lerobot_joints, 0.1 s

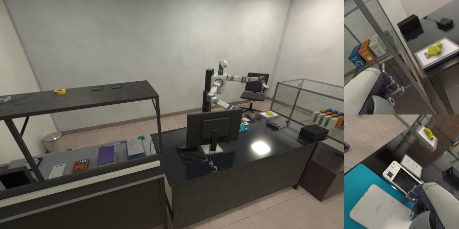R joints -15 77 13 65 117 -76 -83, 398 -635 774, -1 -1 -100, 66 75 -1, 51, tips 15 3 122, 14 94 123, 6 43 74, -10 40 66, -21 39 59. L joints 77 35 -64 82 83 -61 4, 663 93 939, -1 -21 -98, -76 63 -13, 21, tips 15 -21 124, 15 -72 125, 6 -43 74, -10 -40 66, -21 -40 59. Torso joints 585. Base. Camera 523 -2408 1710, -43 79 -45, 89 46 -3
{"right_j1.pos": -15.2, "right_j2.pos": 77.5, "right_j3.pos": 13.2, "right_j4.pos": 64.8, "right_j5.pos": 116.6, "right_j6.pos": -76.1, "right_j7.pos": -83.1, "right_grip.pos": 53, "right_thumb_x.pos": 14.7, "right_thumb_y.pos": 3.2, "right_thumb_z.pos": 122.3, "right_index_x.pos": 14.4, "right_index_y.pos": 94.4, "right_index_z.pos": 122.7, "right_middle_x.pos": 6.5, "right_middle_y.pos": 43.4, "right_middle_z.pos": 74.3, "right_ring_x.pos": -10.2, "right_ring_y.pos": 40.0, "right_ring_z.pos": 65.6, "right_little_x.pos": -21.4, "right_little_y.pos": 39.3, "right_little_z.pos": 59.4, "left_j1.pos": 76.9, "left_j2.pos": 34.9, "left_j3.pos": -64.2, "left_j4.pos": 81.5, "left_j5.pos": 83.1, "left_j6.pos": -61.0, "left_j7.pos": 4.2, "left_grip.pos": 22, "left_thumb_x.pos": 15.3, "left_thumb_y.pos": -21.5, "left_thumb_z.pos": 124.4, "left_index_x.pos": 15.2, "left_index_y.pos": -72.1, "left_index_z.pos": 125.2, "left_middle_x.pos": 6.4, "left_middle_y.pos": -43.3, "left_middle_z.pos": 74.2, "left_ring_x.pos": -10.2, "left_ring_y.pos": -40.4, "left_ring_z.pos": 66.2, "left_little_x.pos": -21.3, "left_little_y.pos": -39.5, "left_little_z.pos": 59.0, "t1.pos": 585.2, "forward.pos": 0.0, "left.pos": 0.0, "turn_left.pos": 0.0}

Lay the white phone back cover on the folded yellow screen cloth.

{"right_j1.pos": -15.9, "right_j2.pos": 77.3, "right_j3.pos": 14.2, "right_j4.pos": 65.1, "right_j5.pos": 116.5, "right_j6.pos": -76.2, "right_j7.pos": -82.9, "right_grip.pos": 45, "right_thumb_x.pos": 15.7, "right_thumb_y.pos": 6.8, "right_thumb_z.pos": 121.9, "right_index_x.pos": 15.4, "right_index_y.pos": 86.1, "right_index_z.pos": 122.8, "right_middle_x.pos": 6.5, "right_middle_y.pos": 43.5, "right_middle_z.pos": 74.4, "right_ring_x.pos": -10.3, "right_ring_y.pos": 39.9, "right_ring_z.pos": 65.2, "right_little_x.pos": -21.0, "right_little_y.pos": 39.3, "right_little_z.pos": 59.0, "left_j1.pos": 76.9, "left_j2.pos": 34.9, "left_j3.pos": -64.2, "left_j4.pos": 81.5, "left_j5.pos": 83.0, "left_j6.pos": -61.0, "left_j7.pos": 4.3, "left_grip.pos": 22, "left_thumb_x.pos": 15.2, "left_thumb_y.pos": -21.5, "left_thumb_z.pos": 124.5, "left_index_x.pos": 14.6, "left_index_y.pos": -72.6, "left_index_z.pos": 125.4, "left_middle_x.pos": 6.3, "left_middle_y.pos": -43.3, "left_middle_z.pos": 74.3, "left_ring_x.pos": -10.2, "left_ring_y.pos": -40.6, "left_ring_z.pos": 66.3, "left_little_x.pos": -21.0, "left_little_y.pos": -39.5, "left_little_z.pos": 59.1, "t1.pos": 585.1, "forward.pos": 0.0, "left.pos": -0.1, "turn_left.pos": 0.0}
